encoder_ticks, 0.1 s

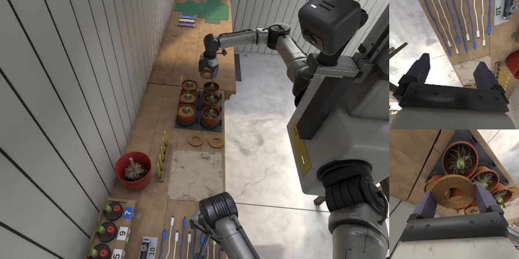R joints 78 86 -87 97 88 -81 -39, 415 -577 192, 0 0 -100, -77 64 -1, 82. L joints 119 64 -125 132 93 -75 -56, 379 288 249, 0 0 -100, 87 -50 0, 94. Torso joints 510. Base. Camera 449 498 956, 1 -65 -76, -100 -8 6
2936,3032,1054,3155,3046,1130,1605,82,3399,2772,627,3553,3112,1191,1415,94,510,0,0,2048

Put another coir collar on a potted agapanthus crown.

2902,3073,1037,3187,3046,1179,1642,80,3399,2771,627,3551,3112,1191,1414,94,510,0,0,2048
